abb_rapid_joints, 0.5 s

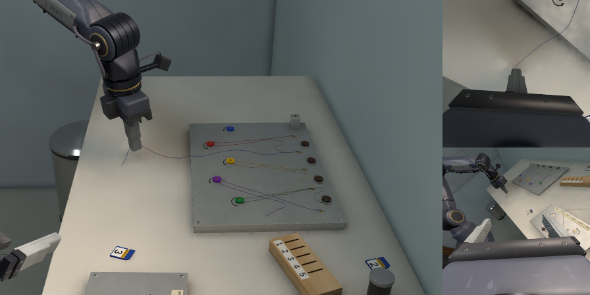R joints -6 16 -14 104 52 72 86, 438 -91 1013, 7 91 -42, 91 -23 -34, 110. L joints 75 33 73 111 117 -67 69, 401 381 831, 8 9 -99, 71 -71 0, 0. Torso joints 405. Camera 768 -531 1397, -18 84 -51, 97 22 3
T_ROB_R: MoveAbsJ [-6.2,15.7,-14.0,103.9,52.4,72.4,86.1], vmax, fine, tool0;
T_ROB_R: g_MoveTo 110.0;
T_ROB_L: MoveAbsJ [75.1,33.0,73.4,110.6,116.5,-67.1,68.7], vmax, fine, tool0;
T_ROB_L: g_MoveTo 0.0;
Set_torso [404.9];

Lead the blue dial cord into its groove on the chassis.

T_ROB_R: MoveAbsJ [-6.1,15.9,-14.0,104.0,52.5,72.3,85.9], vmax, fine, tool0;
T_ROB_L: MoveAbsJ [97.4,18.0,93.6,126.2,110.6,-51.2,70.8], vmax, fine, tool0;
T_ROB_L: g_MoveTo 0.3;
Set_torso [406.0];
